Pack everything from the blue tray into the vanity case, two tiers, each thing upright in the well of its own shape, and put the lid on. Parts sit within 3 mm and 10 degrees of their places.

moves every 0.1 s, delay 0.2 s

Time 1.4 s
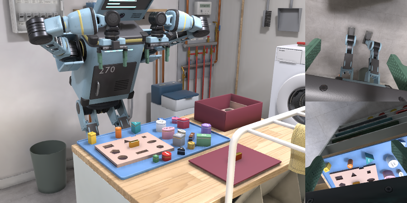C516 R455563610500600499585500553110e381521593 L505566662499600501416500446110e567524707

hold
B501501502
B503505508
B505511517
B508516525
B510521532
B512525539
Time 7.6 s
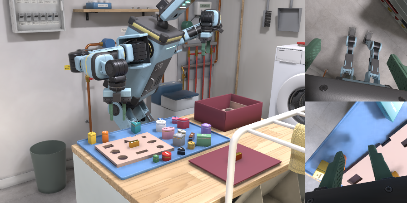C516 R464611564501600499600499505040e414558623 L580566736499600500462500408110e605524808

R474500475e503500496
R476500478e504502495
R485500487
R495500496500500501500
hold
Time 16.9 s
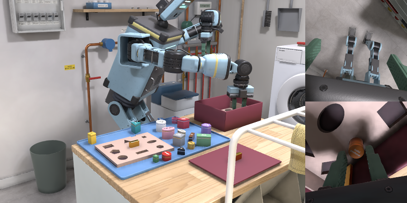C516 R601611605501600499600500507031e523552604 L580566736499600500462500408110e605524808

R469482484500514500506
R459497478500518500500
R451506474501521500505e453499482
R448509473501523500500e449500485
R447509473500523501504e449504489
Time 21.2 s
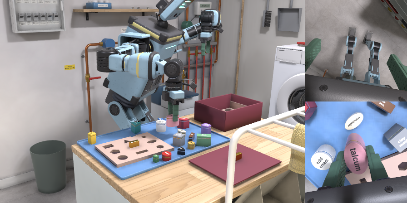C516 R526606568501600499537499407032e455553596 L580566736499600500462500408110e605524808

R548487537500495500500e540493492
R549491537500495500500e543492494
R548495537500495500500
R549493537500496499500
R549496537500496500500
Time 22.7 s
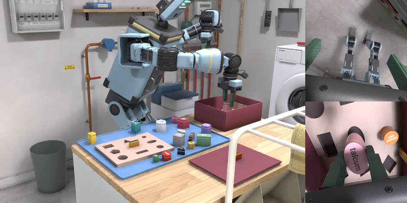C516 R593614618501600499557499418032e517555601 L580566736499600500462500408110e605524808

R500500500
hold
hold
R500502500500499500500
R500505500
R500506500
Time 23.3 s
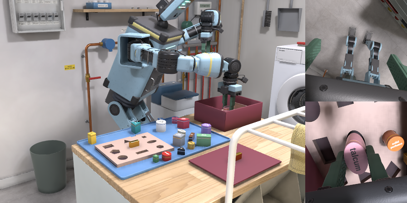C516 R593616618501600499557499418032e517556601 L580566736499600500462500408110e605524808

R500506499
R500505500
R500505500
R500506500
R500506500
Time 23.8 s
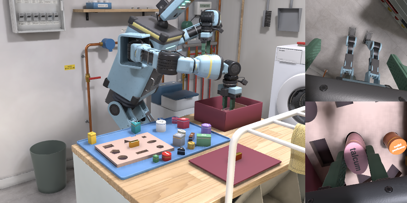C516 R593619618501600499557499418032e517557601 L580566736499600500462500408110e605524808

R500505500
hold
hold
R500501500500500501510
R500501500500500501507
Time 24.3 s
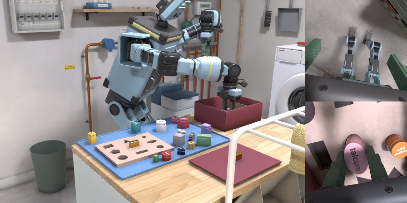C516 R593622618501600499557499418032e518558601 L580566736499600500462500408110e605524808

R500501500
hold
R499495500
R498481499
R495467498500501499500
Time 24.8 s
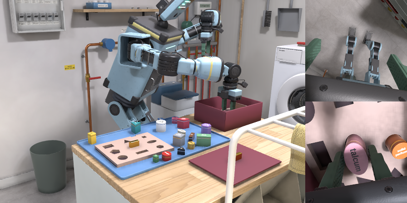C516 R593622618500600499557499418039e518558602 L580566736499600500462500408110e605524808

R486459495500502500500
R474460489500505500500e475481489
R461469484501507500500
R451481480501509500504
R445492479500510501500
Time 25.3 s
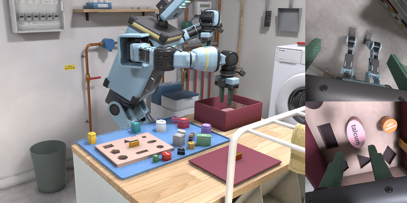C516 R585604615501600499553499415039e506550596 L580566736499600500462500408110e605523808

R443498478500510501500
R443504478500510501500
R444508478500510500508
R444510479500510500500
R444510478500510501505
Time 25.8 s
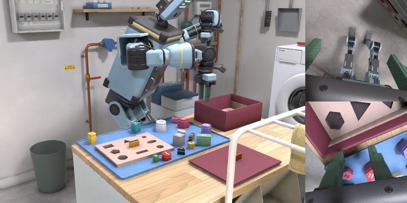C516 R555602604501600500537499407040e475551592 L580566736499600500462500408110e605524808

R444511478500510501500
R444511478500510501500
R444510478500510500500e448503519
R444510478500510500500e451505523
R444510479500510500500
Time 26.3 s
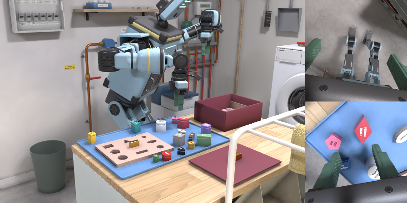C516 R524608592501600500518500402051e444553600 L580566736499600500462500408110e605524808

R445510479500510500500
R445510478500510501500
R448509479500509501500e469502526
R457508483500507500500e476503522
R469506488500505500500e485502515
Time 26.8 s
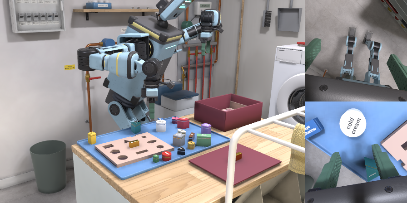C516 R494614580501600500500500400051e422554615 L580566736499600500462500408110e605524808

R484503494500503501500
hold
hold
hold
R498505499500498500500
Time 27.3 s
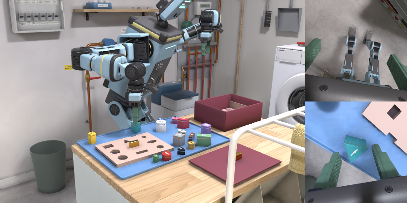C516 R483616576501600500493500400051e418554619 L580566736499600500462500408110e605524808

R497510498500496500500
R498511499500497500500
R499511500
R500511500
R500511500
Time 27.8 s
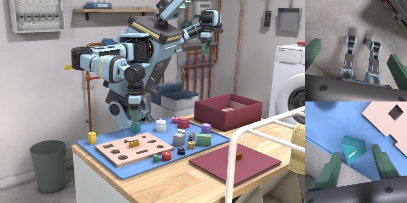C516 R482620576500600500497500400051e418554618 L580566736499600500462500408110e605524808

R500507500
hold
hold
R500500500500500500479
hold
hold
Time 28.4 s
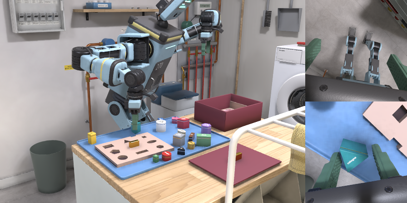C516 R482623576501600500497500400051e419554618 L580566736499600500462500408110e605524808

hold
hold
hold
R503485501500499500500e499502501
R509470503500498500500e501501499
R523464507500496500500e510499490
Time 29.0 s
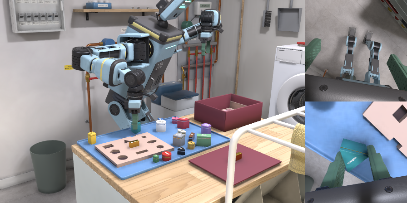C516 R482623576500600501497501400036e419554618 L580566736499600500462500408110e605524808

R537465512500493500500e518498482
R548471515500491500500e528498475
R554479517500490500500e535497472
R557485518500489500500e542499470
R558488519500488500500
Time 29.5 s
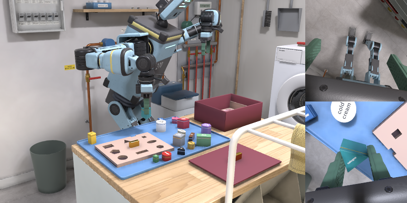C516 R500605581501600500509500400036e430553608 L580566736499600500462500408110e605524808

R559490518500488500500
R558493519501489500500
R558493519501489499500
R559493519500489499500
R559493519500489499500
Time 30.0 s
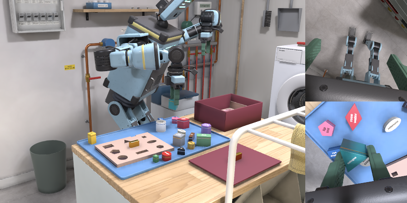C516 R531599591500600500530500405036e458551595 L580566736499600500462500408110e605524808

R559494519500488500500
R558494518500488500500e558494499
R556496517499489499500e556492504
R546505515499491499500
R534517512500494499500
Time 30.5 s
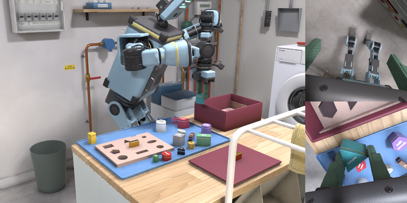C516 R563595601500600500550500413036e490549593 L580566736499600500462500408110e605523808

R519535506500496500500
R509543502500498499500
R503542500
R500531500
R499517500
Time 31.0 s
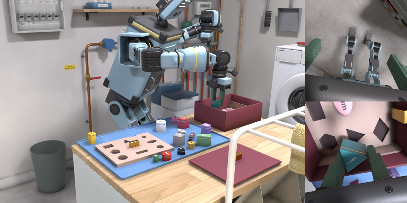C516 R577610605500600499557499418036e500555595 L580566736499600500461500408110e605523808

hold
hold
hold
R500501500
R500503500500500501500
R500505500
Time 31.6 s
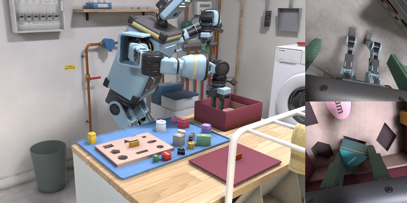C516 R577616605501600499557499418036e500557595 L580566736499600500462500408110e605523808

R501506500
R500506500
R500506500
R500506500
R500506500
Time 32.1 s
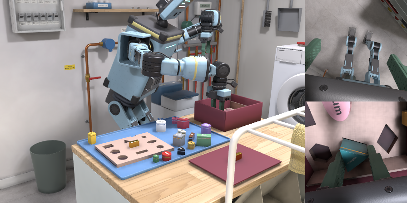C516 R577619605500600499557499418036e500558595 L580566736499600500462500408110e605523808

R500505500
hold
R500501500
hold
hold
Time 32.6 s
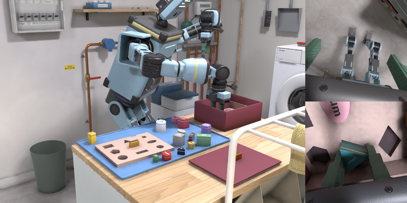C516 R577622605500600499557499418036e501559595 L580566736499600500462500408110e605523808

R500500500500500500510
R500500500500500500507
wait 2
R499492500
R499477500
R495463498500502500500
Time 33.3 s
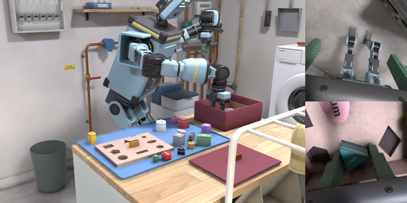C516 R577622605500600499557499418043e500558595 L580566736499600500462500408110e605523808

R488456496500505500500e488481496
R478460492500508500504
R467471488500511500500
R458485485500515500506
R451499482500518501500
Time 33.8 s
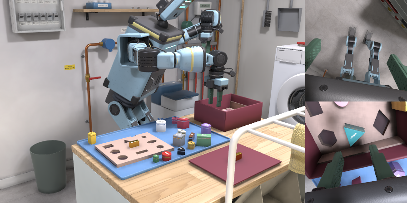C516 R570602603501600499550499413047e490551593 L580566736499600500462500408110e605524808

R447508481500520501506
R446513481501520500500
R446515481500520500500
R446516481500519500500
R447516481500519500500
